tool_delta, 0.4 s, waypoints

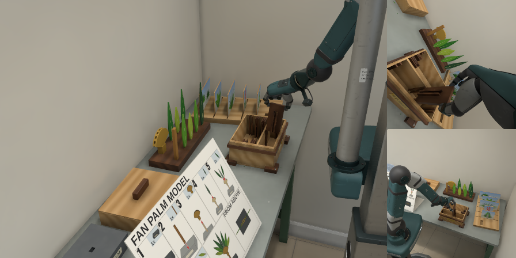R 263 636 1244, 8 89 45, -92 -11 38, 30, tips 15 16 124, 16 77 125, 6 44 63. Base. Camera 833, -3 50 87, 100 5 0

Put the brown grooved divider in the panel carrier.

R511503524505502495485t501516497i501484497m500500500
